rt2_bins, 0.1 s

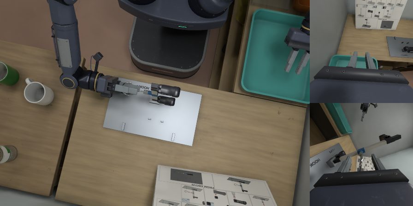R 511 -58 163, 0 100 0, 30 0 95, 62. L 353 431 236, 77 0 -64, -1 -100 0, 24. Base. Camera 658 45 1104, -12 -3 -99, -21 98 0

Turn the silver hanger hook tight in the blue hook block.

0 128 128 128 128 87 128 110 128 128 128 128 128 128 199 128 128 128
